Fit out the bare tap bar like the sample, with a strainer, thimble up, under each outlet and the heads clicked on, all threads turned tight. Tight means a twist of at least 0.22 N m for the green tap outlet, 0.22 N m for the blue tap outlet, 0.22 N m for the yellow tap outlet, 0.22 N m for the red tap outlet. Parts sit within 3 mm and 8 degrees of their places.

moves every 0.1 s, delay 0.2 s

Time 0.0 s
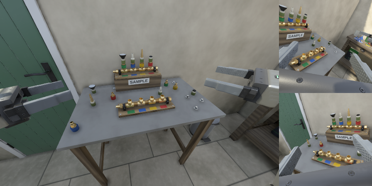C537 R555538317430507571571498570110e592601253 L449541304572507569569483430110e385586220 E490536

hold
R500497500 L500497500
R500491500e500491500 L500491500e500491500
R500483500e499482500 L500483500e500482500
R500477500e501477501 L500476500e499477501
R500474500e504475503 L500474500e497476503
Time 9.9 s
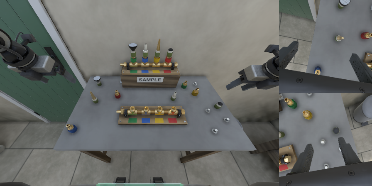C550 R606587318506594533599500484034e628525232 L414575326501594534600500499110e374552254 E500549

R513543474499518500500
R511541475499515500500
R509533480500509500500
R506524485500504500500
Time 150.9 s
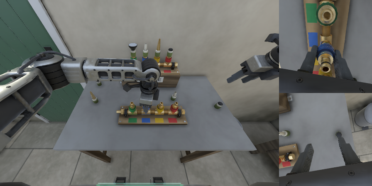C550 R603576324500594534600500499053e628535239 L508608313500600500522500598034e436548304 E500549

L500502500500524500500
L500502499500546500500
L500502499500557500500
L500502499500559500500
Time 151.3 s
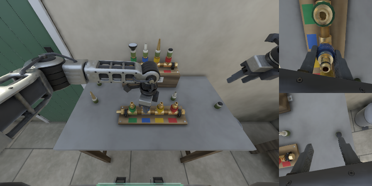C550 R603575324500594534600500499053e628535239 L508610313500600500545500590034e436547304 E500549

L500502499500560500500
L500502499500560500500e501493501
L500502499500559500500
L500502499500559500500
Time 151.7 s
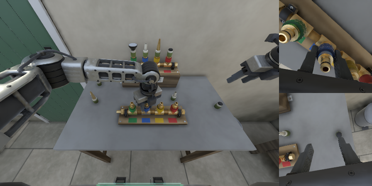C550 R603576324500594534600500499053e628535239 L508610313500600500599500512034e437545304 E500549

L500502500500560500500
L500502500500560500500
L500502500500560500500
L500502500500560500500
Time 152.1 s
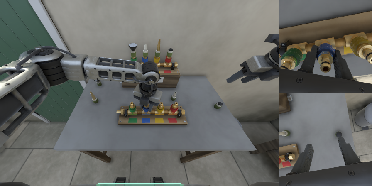C550 R603576324500594534600500499053e628535239 L508610313500600500580500440034e437543304 E500549

L500502500500559500500
L500502500500559500500
L500502500500560500500
L500502500500560500500
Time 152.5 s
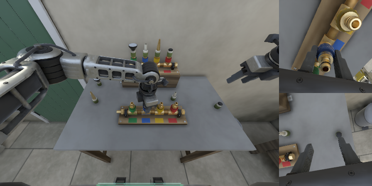C550 R603576324500594534600500499053e628535239 L508610313500600500494500400034e437541305 E500549

L500502500500559500500
L500502500500559500500
L500502500500560500500
L500502500500560500500
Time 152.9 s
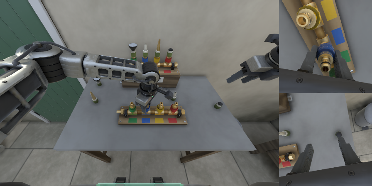C550 R603576324500594534600500499053e628535239 L508610313500600500426500433034e437540305 E500549

L500502500500559500500
L500502500500559500500
L500502500500559500500
L500502500500560500500
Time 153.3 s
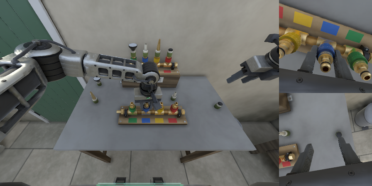C550 R603576324500594534600500499053e628535239 L508610313500600500401500514034e438539305 E500549

L500502499500560500500
L500502499500555500500
L500502500500535500500
hold
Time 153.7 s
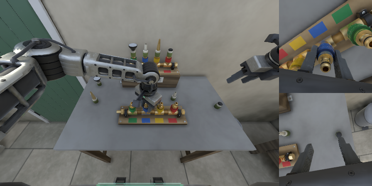C550 R603576324500594534600500499053e628535239 L508610313500600500447500585034e438538305 E500549

L500502500500503500500
hold
hold
L500502500500500500512
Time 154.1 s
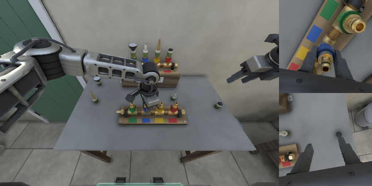C550 R603576324500594534600500499053e628535239 L508610313500600500466500594034e438538305 E500549

hold
hold
hold
L500499499500496500500
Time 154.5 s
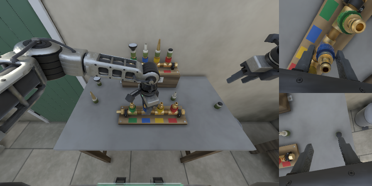C550 R603576324500594534600500499053e628535239 L508611313500600500466500594046e438539305 E500549

L500499500500475500500
L500498500500454500500e500498500
L500498500500444500500
L500498500500442500500
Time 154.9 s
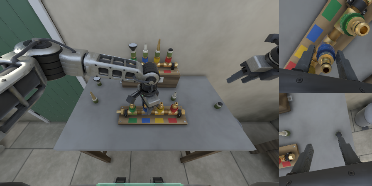C550 R603576324500594534600500499053e628534239 L508611313500600500444500583046e438538305 E500549

L499500500500441500500
L499500500500441500500
L500500500500441500500
L500500500500441500500e500501500
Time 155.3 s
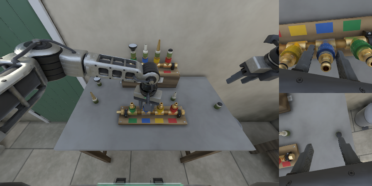C550 R603576324500594534600500499053e628535239 L508611313500600500401500511046e438540305 E500549

L500500500500441500500
L500500500500441500500
L500500500500441500500
L500500500500442500500
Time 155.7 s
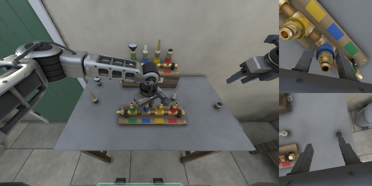C550 R603576324500594534600500499053e628535239 L508611313500600500437500422046e438541305 E500549

L500500500500442500500e499501500
L500500500500441500500
L500500500500441500500
L500500500500441500500
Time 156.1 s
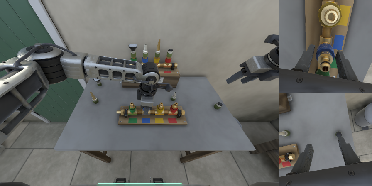C550 R603576324500594534600500499053e628535239 L508610313500600500519500402046e437541305 E500549

L500500500500441500500
L500500500500441500500
L500500500500442500500
L500500500500442500500
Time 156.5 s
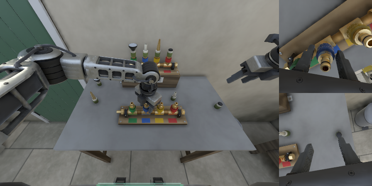C550 R603576324500594534600500499053e628535239 L508610313500600500582500443046e437543304 E500549

L500500500500441501500e501501500
L500500500500445501500
L501500500500466500500
L500500499500488500500
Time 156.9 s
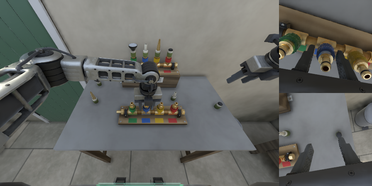C550 R603576324500594534600500499053e628535239 L508610313500600500596500527046e437544304 E500549

L500500500500498500500
hold
L500500500500500500460
L500500500500500500460
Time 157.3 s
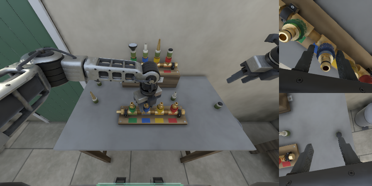C550 R603576324500594534600500499053e628535239 L508610313500600500589500546046e437544304 E500549

L500500500500500500466
hold
L500500500500505500500
L500500500500525500500
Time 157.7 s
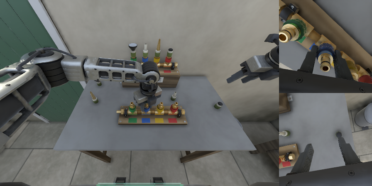C550 R603576324500594534600500499053e628535239 L508610313500600500589500545034e437544304 E500549

L500500500500546500500
L500501500500556500500
L500501500500559500500
L500501500500559500500
